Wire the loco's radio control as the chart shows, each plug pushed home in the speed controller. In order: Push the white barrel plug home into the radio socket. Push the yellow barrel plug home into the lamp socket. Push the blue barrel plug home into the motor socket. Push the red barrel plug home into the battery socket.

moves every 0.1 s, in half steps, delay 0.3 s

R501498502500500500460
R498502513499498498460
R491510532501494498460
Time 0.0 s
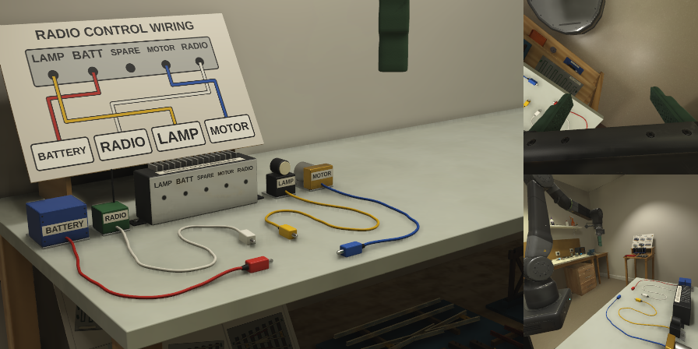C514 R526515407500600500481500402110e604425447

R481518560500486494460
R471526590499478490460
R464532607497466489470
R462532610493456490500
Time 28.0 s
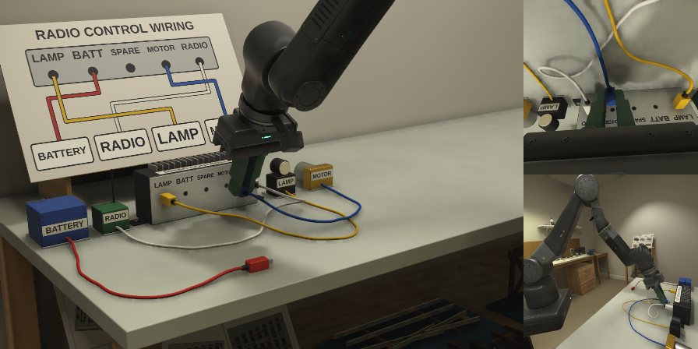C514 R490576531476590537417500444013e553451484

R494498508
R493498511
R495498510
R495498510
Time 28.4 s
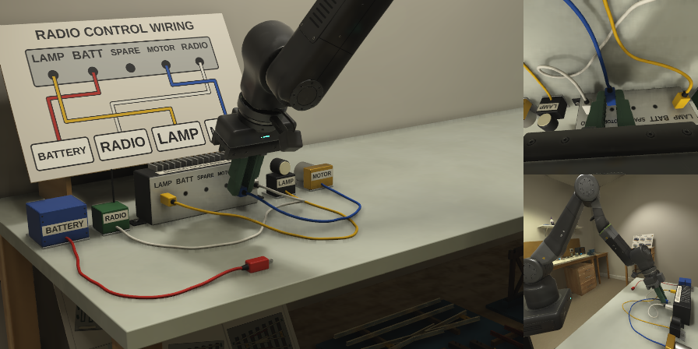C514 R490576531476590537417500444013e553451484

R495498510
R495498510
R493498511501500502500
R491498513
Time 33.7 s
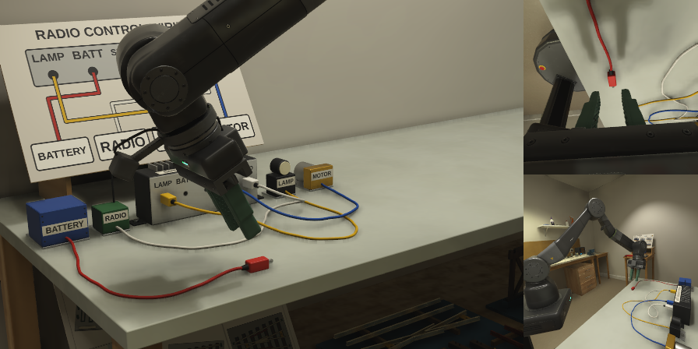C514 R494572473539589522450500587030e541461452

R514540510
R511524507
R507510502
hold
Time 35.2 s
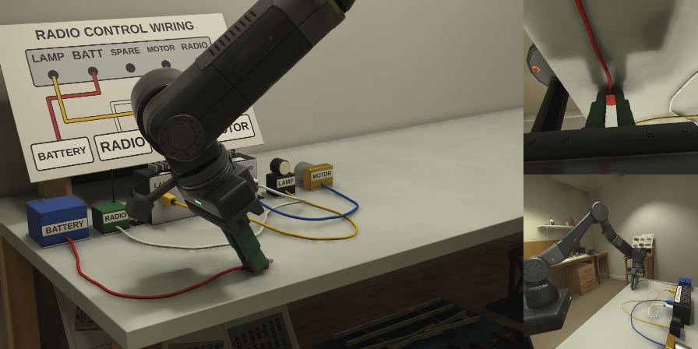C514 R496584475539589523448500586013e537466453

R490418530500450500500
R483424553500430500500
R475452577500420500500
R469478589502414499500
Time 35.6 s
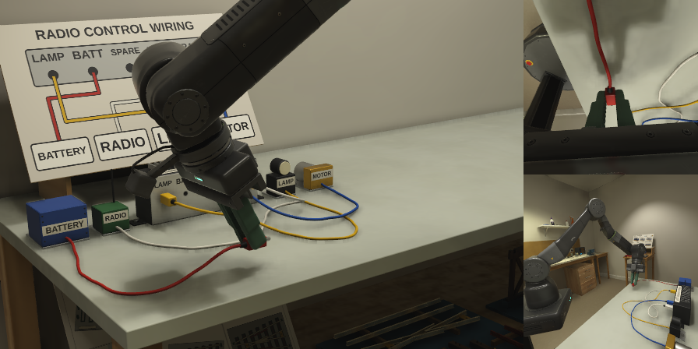C514 R496575477535589528438500578013e541461453

R467492590502412499500
R466500588500414500500
R464506588501414502500
R461520585501418502500
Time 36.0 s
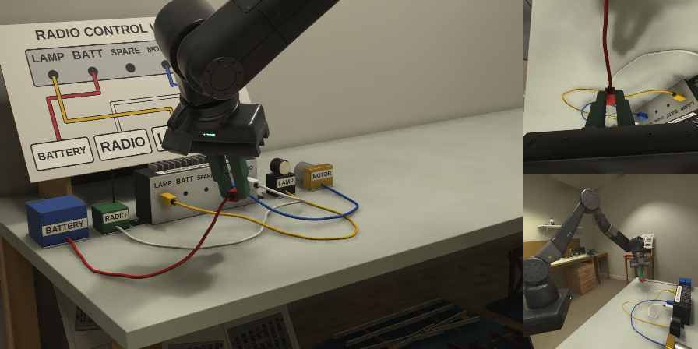C514 R489566494513589544404500527013e548452457

R459536579501424502500
R463542565501442502500
R474538544500468500500
R486524521500486500500
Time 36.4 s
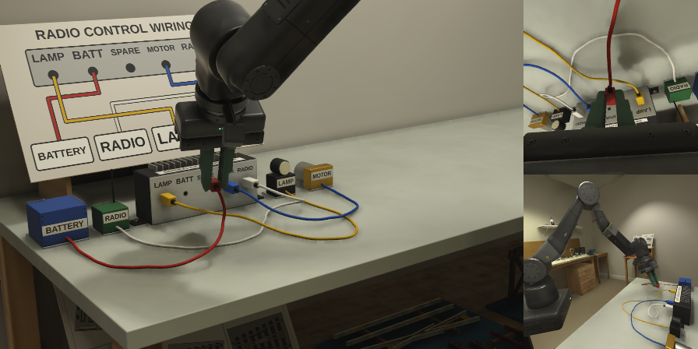C514 R481569513484589543406500465013e551450468

R496508507
hold
R502500499
hold
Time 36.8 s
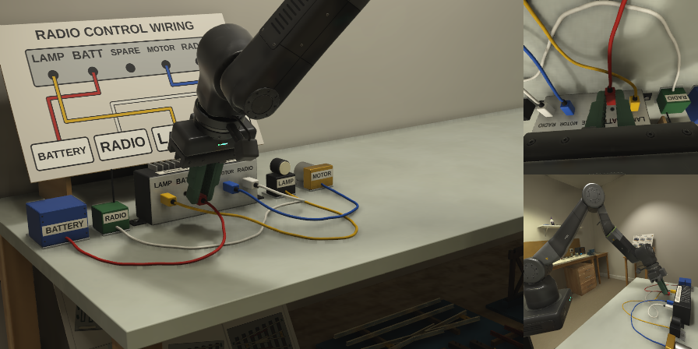C514 R475576521475589538417501444013e547455476

hold
R498498507
R493498512
R493498512
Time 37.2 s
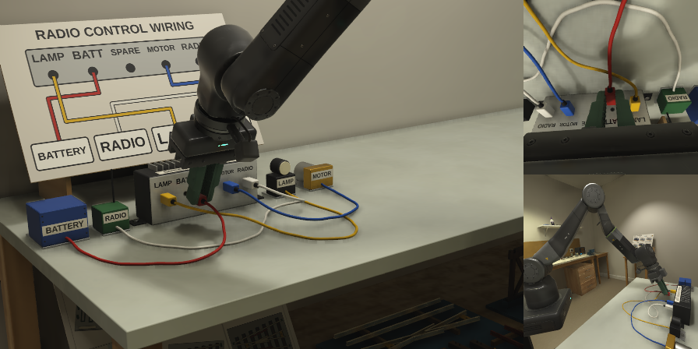C514 R476576521475589538417500445013e546455476

R493498512
R495498510
R495498510
R495498510
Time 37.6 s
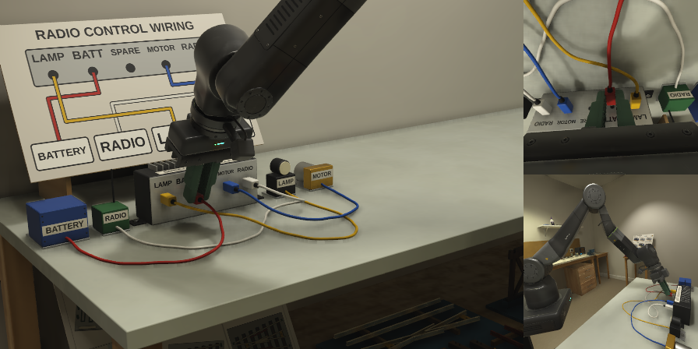C514 R474576523475589538417500445013e546456477

R493498512501500502500
R490498516
R489498518503500503500
R491500517
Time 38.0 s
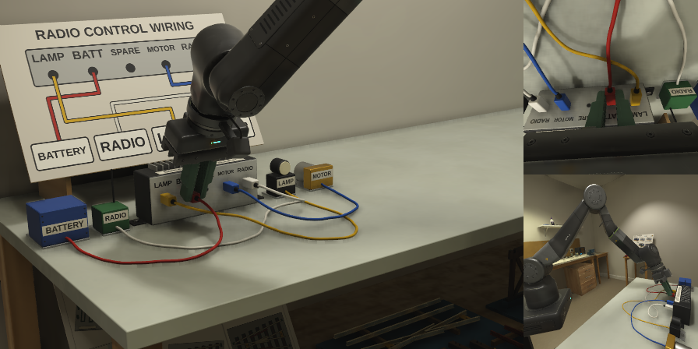C514 R473576525475589538417500445013e545457478

hold
hold
R493498512
R492498515503500503500
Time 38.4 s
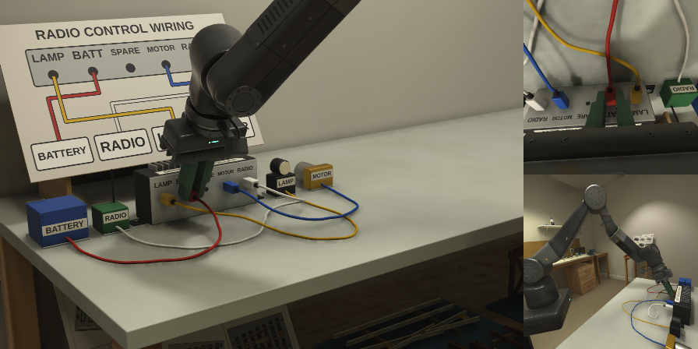C514 R472576526475589538417500444013e545458479

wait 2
R495498510502500501500
R499498504
R501498502501500502500
R502498501500500500500
R502498501
hold
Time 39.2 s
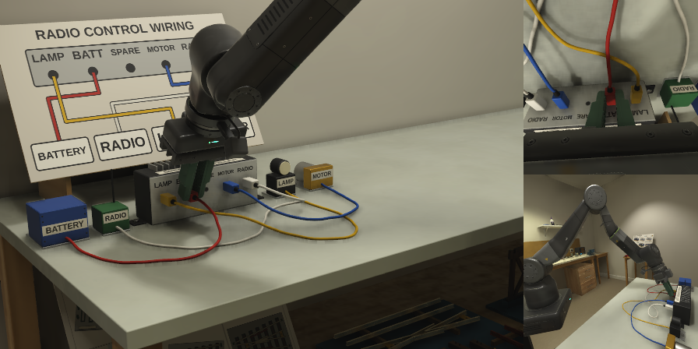C514 R472576526475589538417500445013e545458479

hold
R502498501500500500517
hold
hold
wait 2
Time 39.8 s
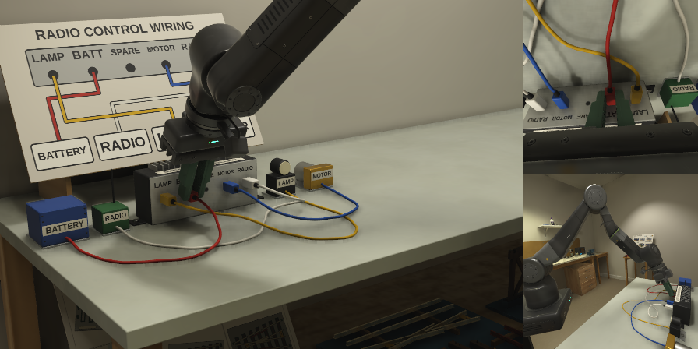C514 R472576526475589538417500445013e545458479

hold
R505490494
R509476489
R516454478
R525432465
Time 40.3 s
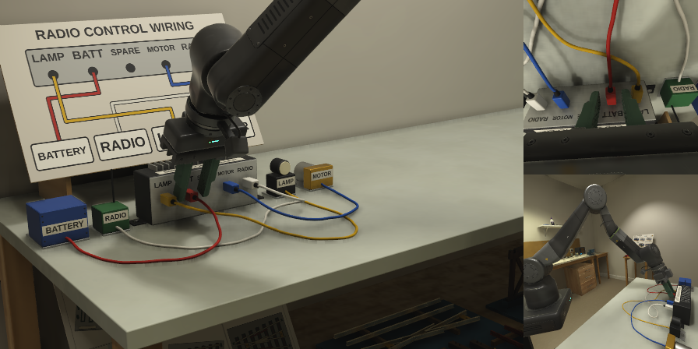C514 R472576526475589538417500445030e545458479

R532422453
R536424447
R536428445
R536430447
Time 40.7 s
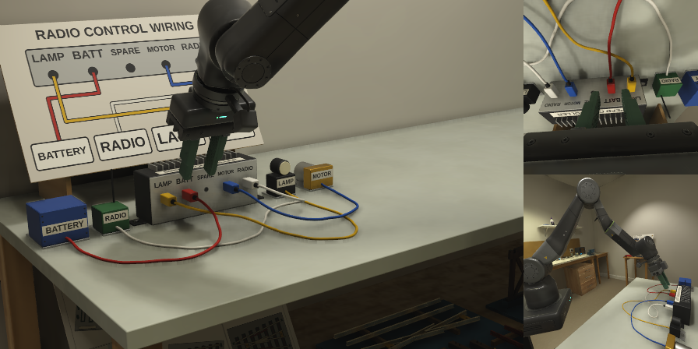C514 R476565520475589538417500444030e551451475

R532442455
R524460468
R512478484
R505492494
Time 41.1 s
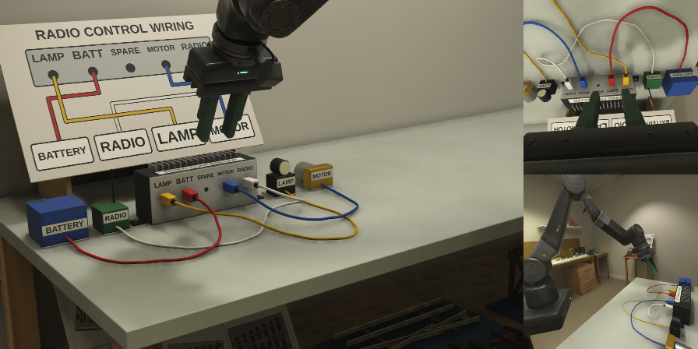C514 R484549508474589538417500444030e565439468

hold
hold
hold
hold
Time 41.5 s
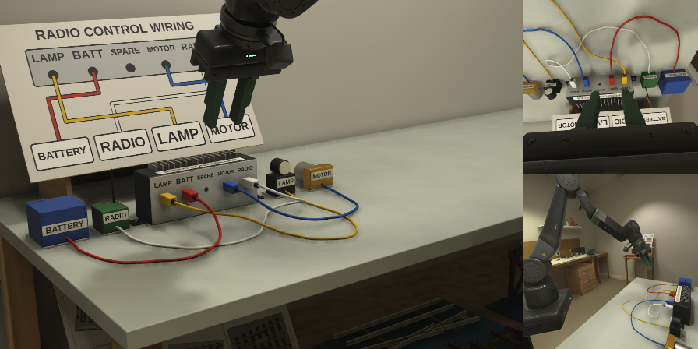C514 R486545505475589538417500444030e570436466

hold
hold
hold
hold
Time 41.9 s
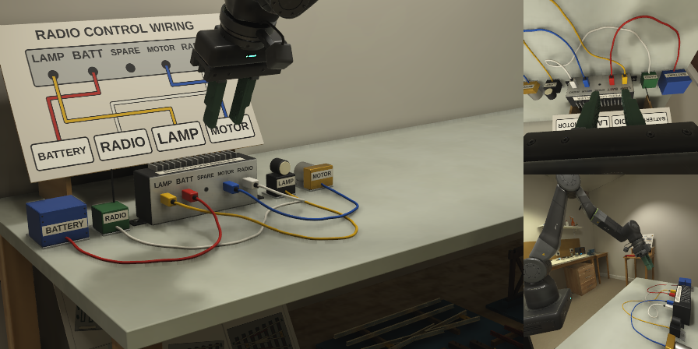C514 R486545505475589538417500445030e570436466

hold
hold
hold
hold
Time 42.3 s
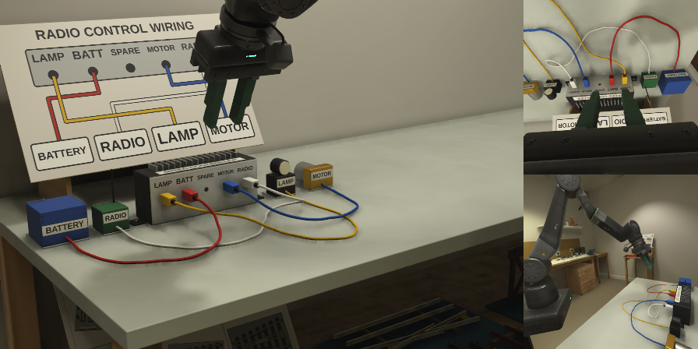C514 R486545505475589538417500444030e570436466

done
